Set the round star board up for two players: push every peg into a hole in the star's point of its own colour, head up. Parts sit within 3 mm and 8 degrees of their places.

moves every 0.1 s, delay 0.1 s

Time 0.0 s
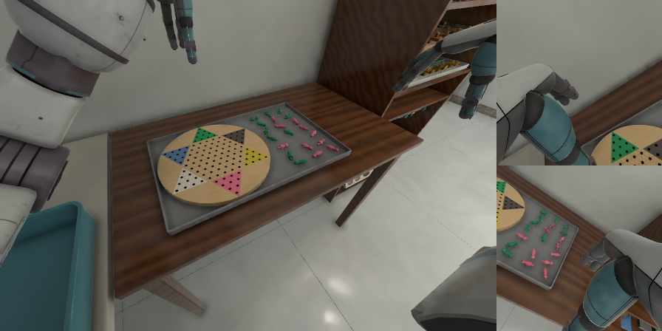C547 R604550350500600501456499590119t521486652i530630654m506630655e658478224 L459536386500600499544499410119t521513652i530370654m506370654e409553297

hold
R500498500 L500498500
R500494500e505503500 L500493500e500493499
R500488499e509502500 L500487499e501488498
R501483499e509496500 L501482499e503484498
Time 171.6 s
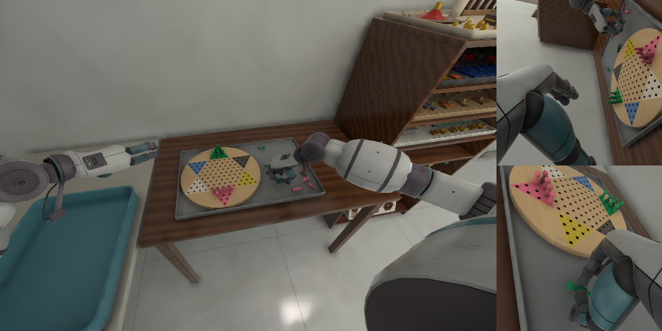C547 R535663380507600498415507552000t524543633i527572635m509556579e643594300 L407607356490566574408521469119t521514652i530370654m506370654e352598206

R497510508500467505500
R498515505500475504500
R499519503500485503500
R499517500
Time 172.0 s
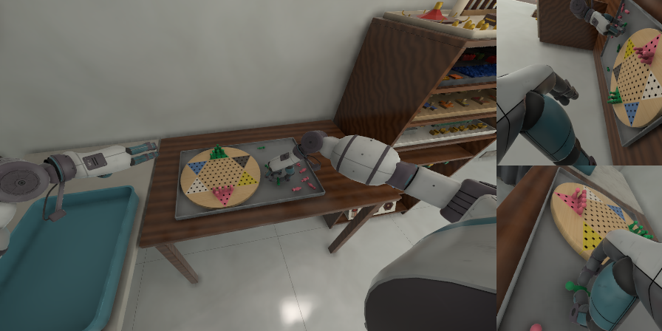C547 R534667384501600502400501509000t524543633i527572635m509556579e637597305 L407608356490566574408521468119t521514652i530370654m506370654e352598205

R499509500
hold
R500503500
hold
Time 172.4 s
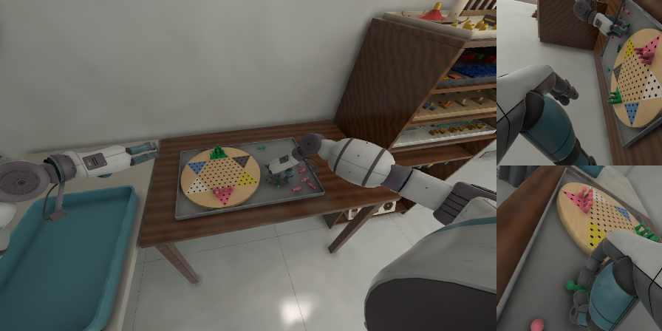C547 R533671384499600501400499504000t524543633i527571635m509556579e635600305 L406608356490566574408521469119t521514652i530370654m506370654e352598206

hold
R500500500
hold
hold
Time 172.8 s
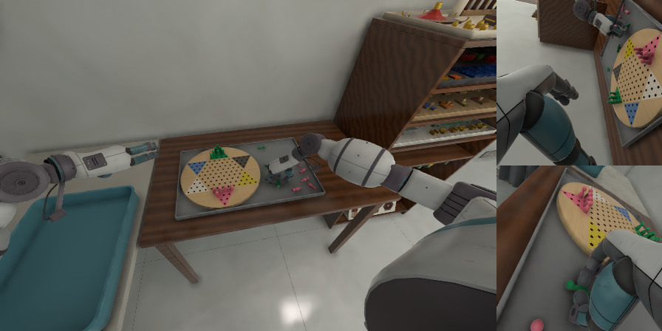C547 R533671384499600501400499504000t524543633i527571635m509556579e635600305 L407608356490566574408521469119t521514652i530370654m506370654e352598206

hold
hold
R500502500t501505498i501495497
R500503500t500499500i500499500
R500504500500499500500i500501500
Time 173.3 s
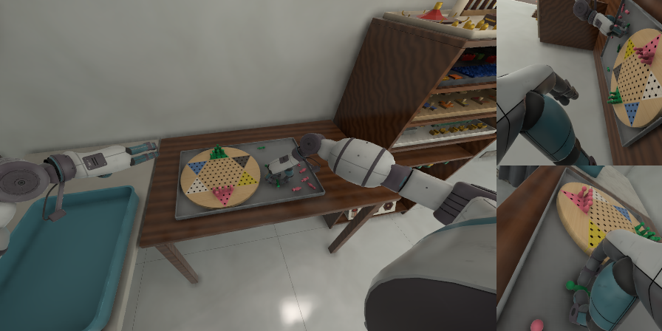C547 R533671384499600501400499504000t524543633i527571635m509556579e635600305 L407608356490566574408521469119t521514652i530370654m506370654e352598206

Rt500499500
Rt500499500i500501500
Rt500499500i499502500
Rt500495500i499506500m500500501
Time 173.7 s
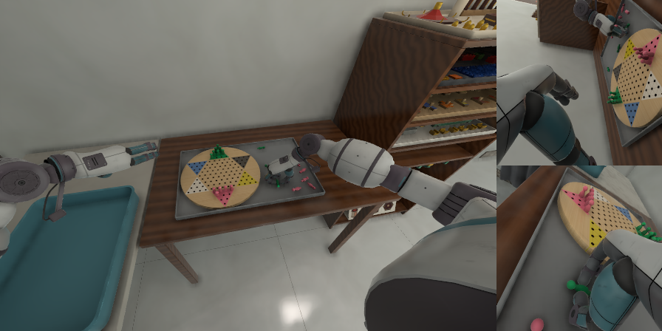C547 R533671384499600501400499503003t524541633i527572635m509556579e635601305 L407608356490566574408521469119t521514652i530370654m506370654e352598206

Rt501495501i499508501m500499506
Ri499508501m500498509
Ri499507502m500498509
Rm500500507
